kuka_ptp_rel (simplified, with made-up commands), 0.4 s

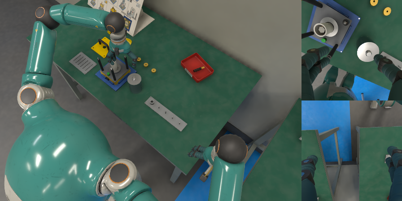R joints 115 127 -55 119 122 -108 -62, 322 -427 203, 1 1 -100, 0 100 1, 126, tips 0 -75 146, 12 74 147, -12 74 147. L joints 139 66 -79 106 -64 97 7, 465 124 170, -1 0 -100, 43 -90 0, 84, tips 0 51 145, 12 -50 147, -12 -50 147. Torso joints 323. Base. Camera 97 -376 968, 33 31 -89, 65 -76 -2

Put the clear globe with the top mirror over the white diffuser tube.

L: PTP_REL {A1 1.44, A2 -4.87, A3 -1.56, A4 -1.58, A5 0.17, A6 -2.04, A7 17.20}
L: GRIP(84.0)
